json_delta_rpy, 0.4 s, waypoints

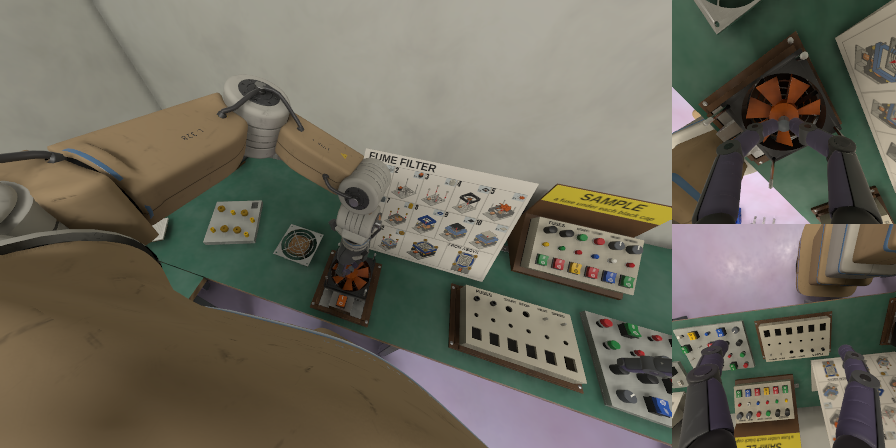R 271 -365 312, 0 0 -100, 0 100 0, 126, tips 0 -74 146, 0 74 147. L 323 115 73, 0 0 -100, 94 -35 0, 10, tips 0 13 146, 0 -13 146. Base. Head 28 55. Camera 80 32 646, 50 27 -82, 47 -88 0

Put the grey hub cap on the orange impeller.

{"right": {"position": {"x": 0.0, "y": -0.1, "z": 0.0}, "index": {"index_x": 0.0, "index_y": -0.1, "index_z": 0.0}}, "left": {"position": {"x": 0.2, "y": 0.2, "z": -8.5}, "rotation": {"roll": -0.4, "pitch": -0.2, "yaw": 0.4}, "grip": 0.00, "thumb": {"thumb_x": 0.0, "thumb_y": -12.4, "thumb_z": -5.3}, "index": {"index_x": 0.0, "index_y": 18.3, "index_z": -8.4}}}
